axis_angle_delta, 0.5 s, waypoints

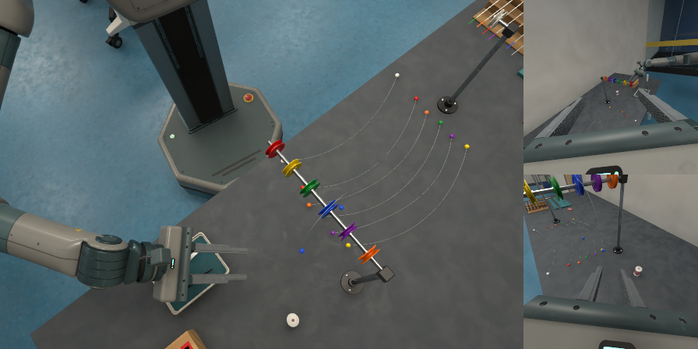R 683 -149 181, 35 71 -61, 84 -52 -13, 40. L 341 381 514, 71 -63 -30, -66 -75 -1, 128. Camera 784 -107 908, -32 11 -94, 48 88 -6

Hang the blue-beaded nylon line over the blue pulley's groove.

right position: -1.0 -3.1 1.8; rotation: -0.71 -0.32 0.63 2.0
left position: 0.0 0.0 0.0
